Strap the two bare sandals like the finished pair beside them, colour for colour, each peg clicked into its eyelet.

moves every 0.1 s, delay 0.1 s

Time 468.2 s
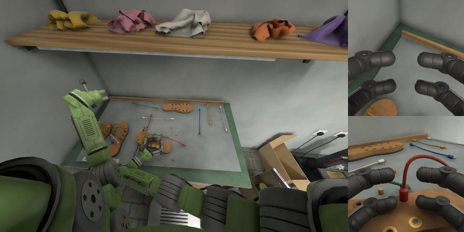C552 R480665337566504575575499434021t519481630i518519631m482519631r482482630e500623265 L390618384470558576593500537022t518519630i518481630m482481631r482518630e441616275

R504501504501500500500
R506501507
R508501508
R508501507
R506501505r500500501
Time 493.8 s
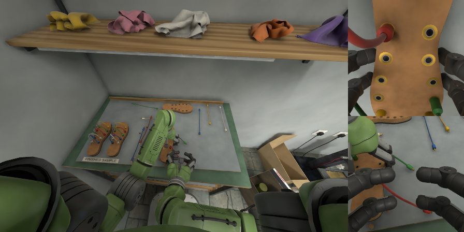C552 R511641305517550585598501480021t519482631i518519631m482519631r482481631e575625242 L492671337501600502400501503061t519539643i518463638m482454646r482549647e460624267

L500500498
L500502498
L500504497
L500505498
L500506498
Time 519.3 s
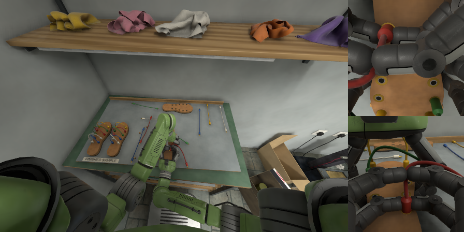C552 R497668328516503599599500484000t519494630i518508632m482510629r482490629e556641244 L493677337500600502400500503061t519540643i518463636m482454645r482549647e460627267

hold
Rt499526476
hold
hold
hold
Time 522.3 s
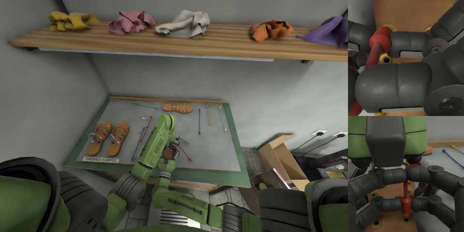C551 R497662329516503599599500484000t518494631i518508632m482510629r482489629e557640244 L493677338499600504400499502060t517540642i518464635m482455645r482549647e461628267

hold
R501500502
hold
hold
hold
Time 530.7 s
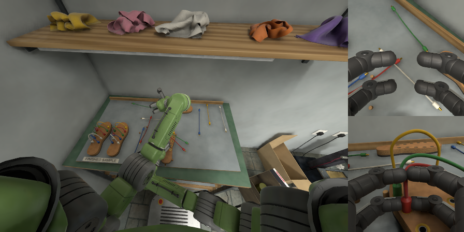C552 R485668344527503596596500473000t518494631i518508632m482510629r482490629e534640254 L476631380449564557575500566021t518519631i518482630m482482631r482518630e470611281

Rt500488499i500511498m500508501r500492501
Rt500487501i500513499m500509502r500491502
R501500499i500514501m500509502r500491502
Rt500497501i500510501m500507501r500496501
Ri500507501r500499500
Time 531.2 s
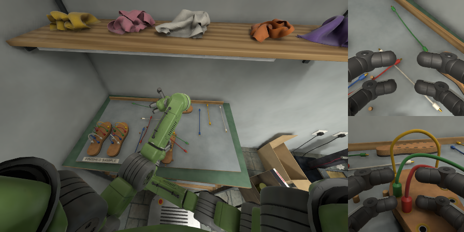C552 R485668344527503596596499473022t518480631i518519629m482519631r482481631e534640253 L476631380449564557575500566021t518519631i518482630m482482631r482518630e470610280

Rr500501500
Rt500501500i500504502
Ri500503502m500499500
R500499496i500502503
R499498492m500498500
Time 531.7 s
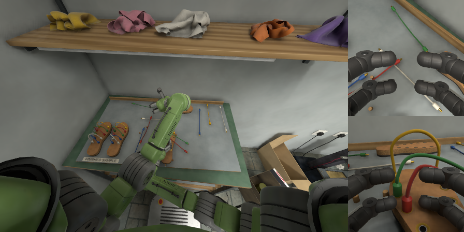C552 R486668344527503596596499473024t518481631i518521629m482522631r482481631e535640253 L476631380449564557575500566021t518519631i518482630m482482631r482518630e470610280

R497493485i500501503m500498500
R495487479m500498500
R496478478i500498500m500498500
R498470480502501500500i500497499
R507463490504502498500i500497498
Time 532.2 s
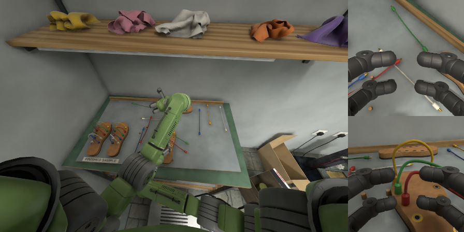C552 R484661335527503596596500473024t518482631i518521632m482519631r482481631e536640250 L476631380449564557575500566021t518519631i518482630m482482631r482518630e470610280

R518460502506503497500
R528460513506503497500
R535463519506503497500i500499500
R541467522506502496500
R546470524505502496500
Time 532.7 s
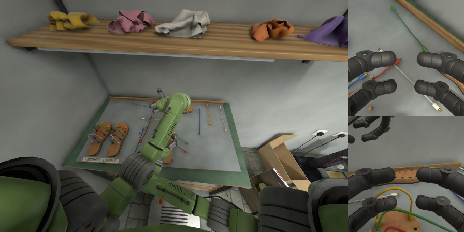C552 R496642339531493595595498469021t518482631i518519631m482519631r482481631e545638248 L476631380449564557575500566021t518519631i518482630m482482631r482518630e470610280

R549473525502502497500
R551476525500501497500
R553480526496501498500
R555483526492500499500
R556485526487500501500
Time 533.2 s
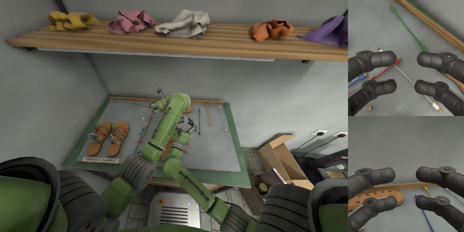C552 R522629353532493594594493467021t518482631i518518631m482519631r482481631e556636241 L476631380449564557575500566021t518519631i518482630m482482631r482518630e470610280

R557488526483500503500
R558490526480500504500 L502501495500499499500
R558492525478500504500 L507504490499497498500
R558494523476499505500e492485507 L516508480498495497500e506503498
R558497522475499505500e492492513 L525512471497492496500e510504497
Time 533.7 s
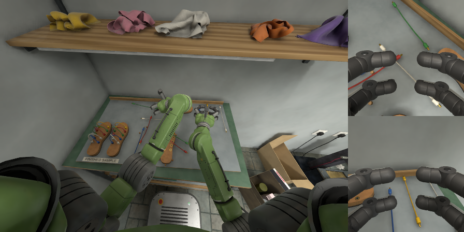C552 R552625367532526591595487471021t518482631i518518631m482519631r482481631e555628237 L478632377449566555573500568021t518519631i518482630m482482631r482518630e470611279

R559499521475499505500 L532516464497491495500
R559501520474499506500e503485558 L535516461497490495500
R558504516474499506500e512486562 L535517460496491495500
R555506513475498506500e520482561 L536517460496491495500e507497497
R555509509474498506500 L536518458497491495500
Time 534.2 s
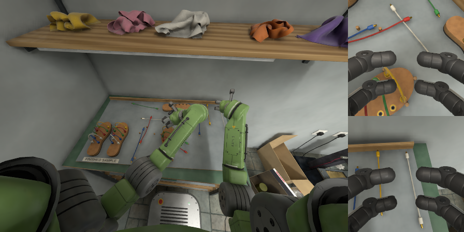C552 R582628376525565572597485480021t518482631i518518631m482519631r482481631e553621260 L495641359447573544562498578021t518519631i518482630m482482631r482518630e476612276

R557513505472498506500 L537521456497490496500
R557516500471498507500 L536521458496490496500
R556519496471498508500 L533522460496490496500
R552523490471498509500 L528525463496490496500
R548525483471498509500e542463543 L524528465496490496500
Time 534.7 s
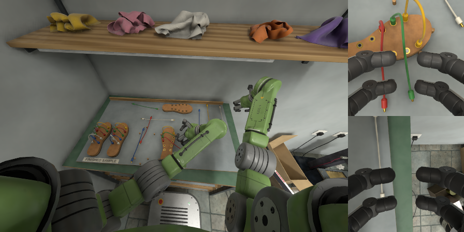C552 R611638376511594532599491490021t518482631i518518631m482519631r482481631e570604287 L513653337446578531548498588021t518519631i518482630m482482631r482518630e483611273

R537521482476498508500 L514531473496491496500
R524514485484499506500 L503532483497493497500
R511506491492499503500 L495525492499496498500
R503501495 L492516497
R499498498500500499500 L494507499
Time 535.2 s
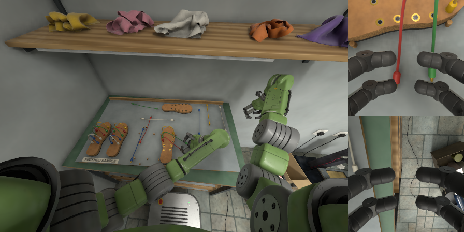C552 R624647369499600501600501494021t518482631i518518631m482519631r482481631e585589301 L517667327446581522537500593021t518519631i518482630m482482631r482518630e485616272

hold
R499499500
hold
hold
hold
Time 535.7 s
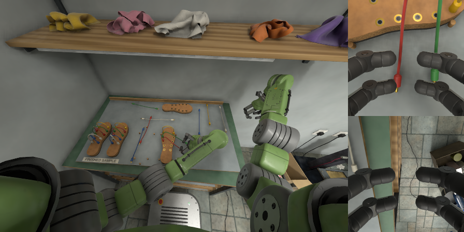C552 R625647369500600501600500494021t518482631i518518631m482519631r482481631e585589302 L516668328446582522537500593021t518519631i518482630m482482631r482518630e485617272

L498499499
R497497498 L497499499
hold
hold
hold
hold
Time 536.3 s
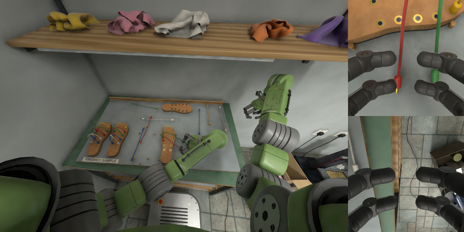C552 R624646369500600501600500494021t518482631i518518631m482519631r482481631e585589302 L516668328447582522537500593021t518519631i518482630m482482631r482518630e485617272

L499503497498502497500
R498499499 L499507494497504494500
L497511492496506492500e485510492
L496514493497507492500e484510492
L495516497498505495500
